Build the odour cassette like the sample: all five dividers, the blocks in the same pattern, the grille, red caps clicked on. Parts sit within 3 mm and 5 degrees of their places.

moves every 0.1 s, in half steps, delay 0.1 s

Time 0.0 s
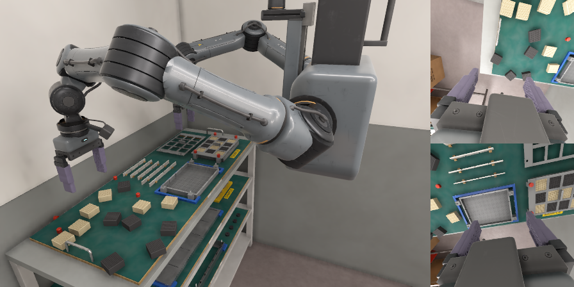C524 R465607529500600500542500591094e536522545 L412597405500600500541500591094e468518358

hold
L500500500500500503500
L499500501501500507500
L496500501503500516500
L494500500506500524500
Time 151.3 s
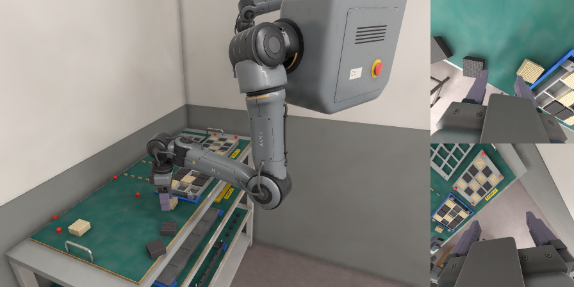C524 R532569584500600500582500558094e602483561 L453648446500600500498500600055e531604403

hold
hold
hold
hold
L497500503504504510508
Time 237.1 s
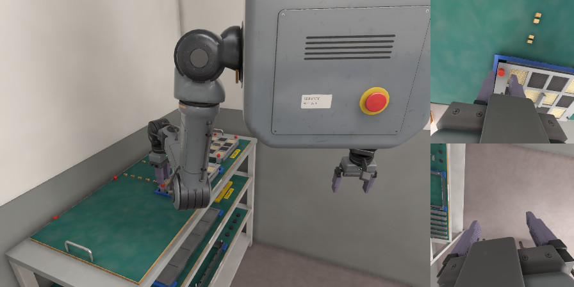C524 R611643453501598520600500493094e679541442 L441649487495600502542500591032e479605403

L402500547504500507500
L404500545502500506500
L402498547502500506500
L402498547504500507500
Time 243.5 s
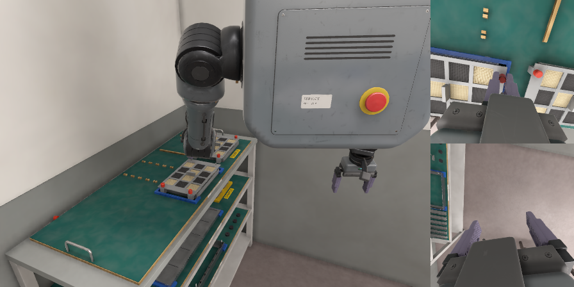C524 R611643453502598520600500493094e679541442 L468651540485599508542500591015e484591448

L500504500
L500506500
L500506500
hold
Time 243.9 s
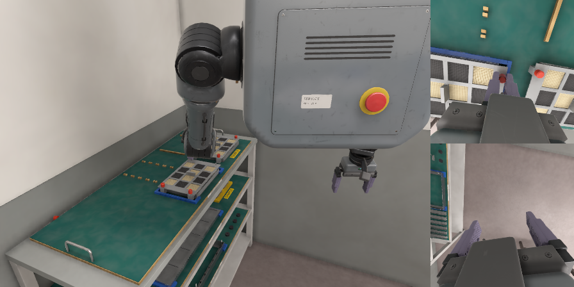C524 R611643453502598520600500493094e679541442 L468652540485599507542500591015e484591448

hold
hold
L500504500
L500508500500500500510
L500506500500500500508
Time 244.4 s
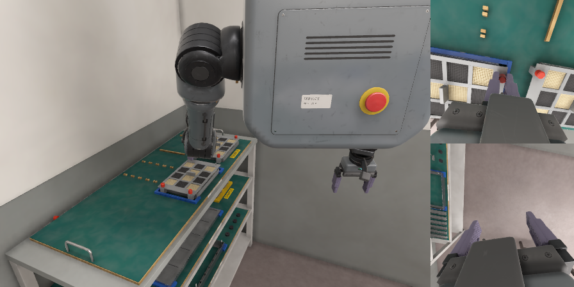C524 R611643453502598520600500493094e679541442 L468653539485599507542500591015e485591448

hold
hold
hold
hold
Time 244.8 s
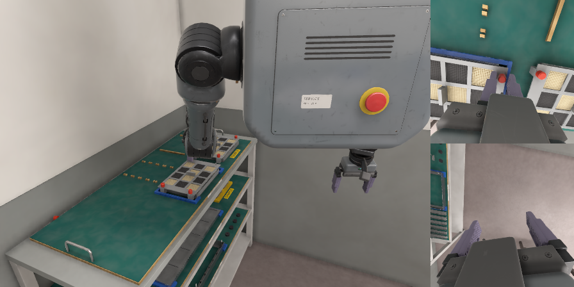C524 R611643453502598520600500493094e679541442 L468653539485599507542500591023e485591448

L500498500
L500484500
L500472500499500499500
L499478501495500491500
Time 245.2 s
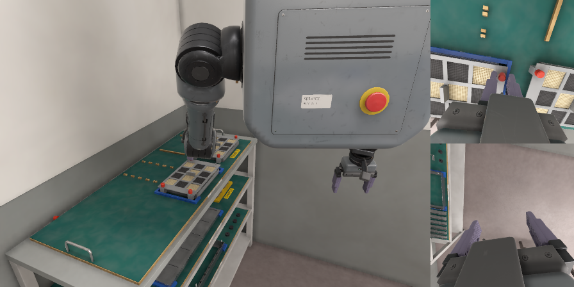C524 R611643453502598520600500493094e679541442 L468651539485599507542500591023e485591448

L499492501491500484500
L500500500490500480500
L500500500491500481500
L500500500495500488500
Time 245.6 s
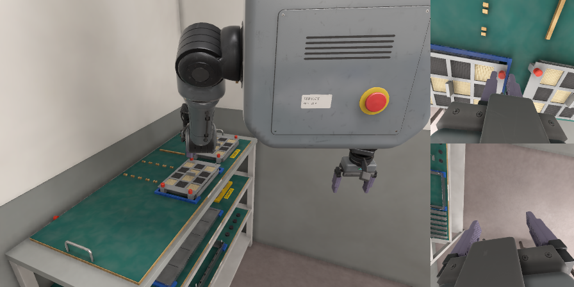C524 R611643453502598520600500493094e679541442 L468649540498600500542500591023e485588453

hold
hold
L501500499500500500477
L500500500
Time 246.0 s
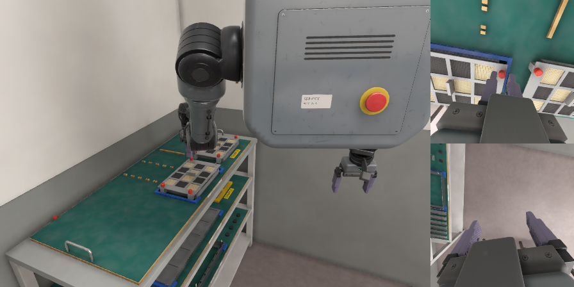C524 R611643453502598520600500493094e679541442 L468649540500600500542500591023e485588453

hold
hold
hold
hold
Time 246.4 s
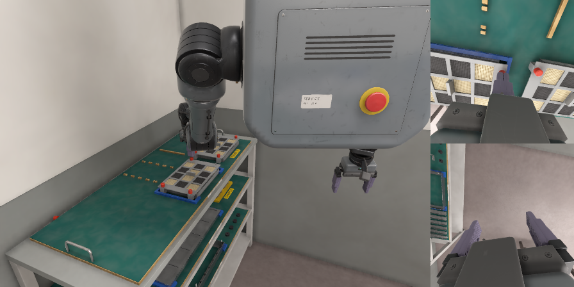C524 R611643453502598520600500493094e679541442 L468649540500600500542500591000e485588453

L500502500
L500508500
L500516500
L500520500
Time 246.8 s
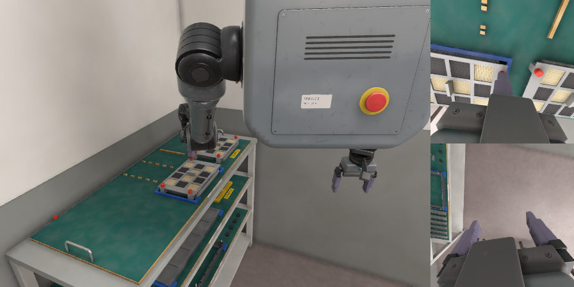C524 R611643453502598520600500493094e679541442 L468651540500600500542500591000e486588453

L500520500
L500526500
L501532499
hold
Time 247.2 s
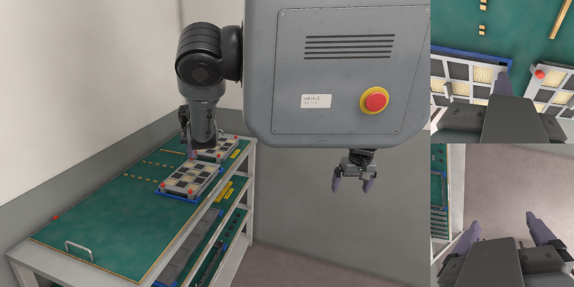C524 R611643453501598520600500493094e679541442 L468652540501600499542500591000e486587454

L501530499
L501514499
L501498499501500501523
L501494499
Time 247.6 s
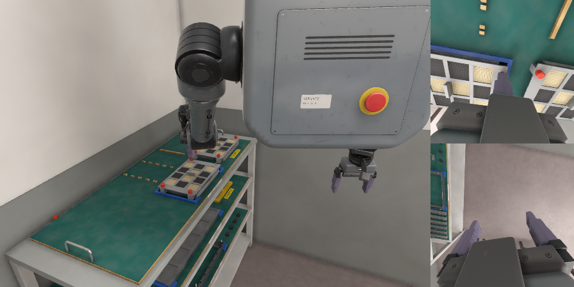C524 R611644453502598520600500493094e679541442 L468652540500600499542501591000e486587454

hold
hold
hold
hold
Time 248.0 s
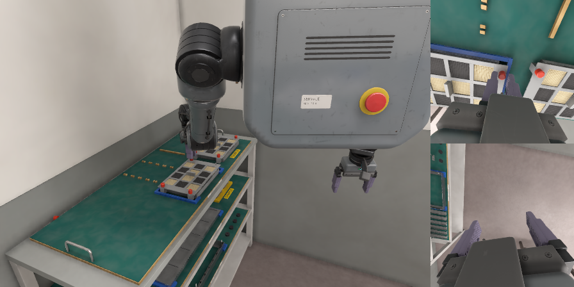C524 R611643453502598520600500493094e679541442 L468651540500600499542500591023e486588453

hold
L499510501
L499518501
L500516500
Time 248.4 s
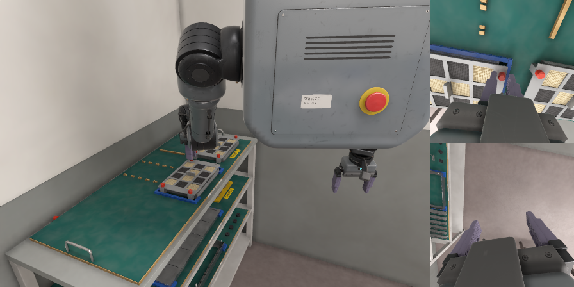C524 R611643453502598520600500493094e679541442 L468652540500600500542500591023e486587454

L500508500
hold
L500502500
L500502500500500500477
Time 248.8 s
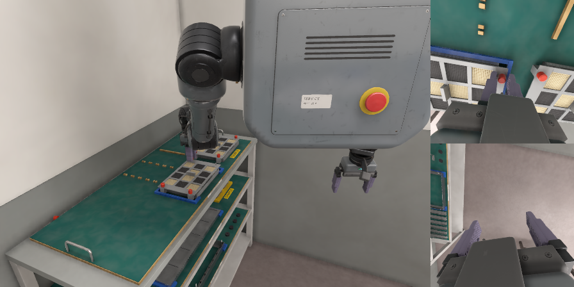C524 R611643453502598520600500493094e679541442 L468654540500600500542500591023e486587454

L500500500
hold
hold
hold
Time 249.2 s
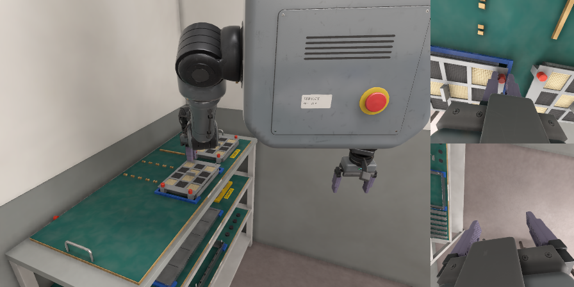C524 R611643453502598520600500493094e679541442 L468654540500600500542500591015e486587454

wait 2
L500496500
L500494500
L500494500
hold
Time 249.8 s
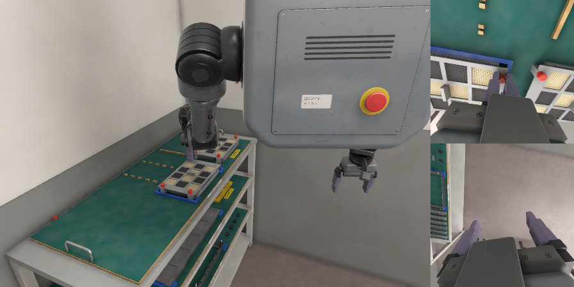C524 R611643453502598520600500493094e679541442 L468654540500600500542500591015e486587454

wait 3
L500500500
L500502500
L500504500500500500511
hold
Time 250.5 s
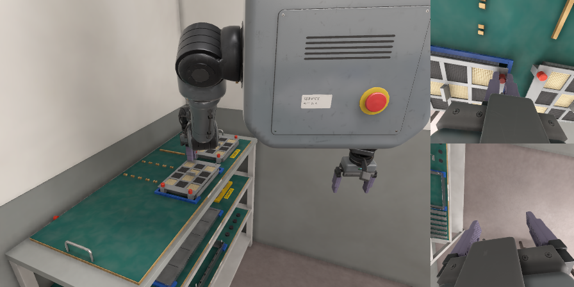C524 R611643453502598520600500493094e679541442 L468654540500600500542500591015e486587454

hold
hold
L500498500500500500516
L497490500
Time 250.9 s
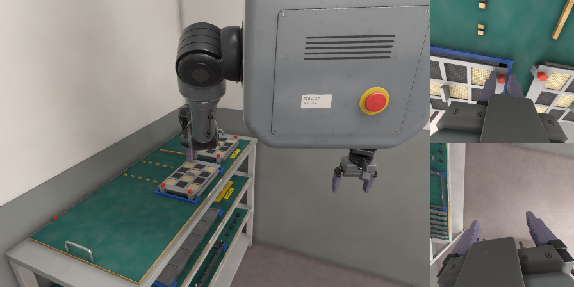C524 R611643453502598520600500493094e679541442 L468654540500600500542500591032e486587454

L493480495500502500500
L478470482504508502500
L461470465508516503500
L439482447511524506500
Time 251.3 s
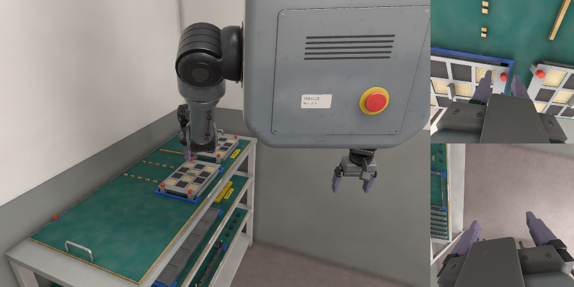C524 R611643453502598520600500493094e679541442 L466650538500600502544499590042e485590451

L424496439512530511500
L419504433513532512500
L419506433512530513500
L419504433512528516500
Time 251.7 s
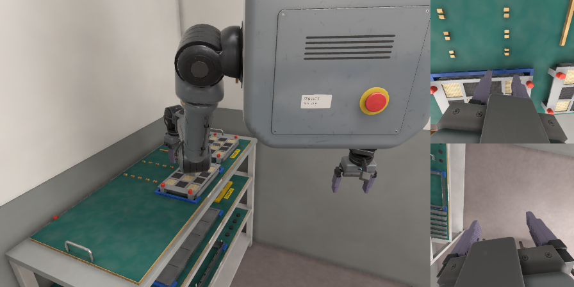C524 R611643453501598520600500493094e679541442 L450648525494599512562494578042e480599434

L418498434512528519500
L416496433509528522500
L418498434507526523500
L419504436506526524500
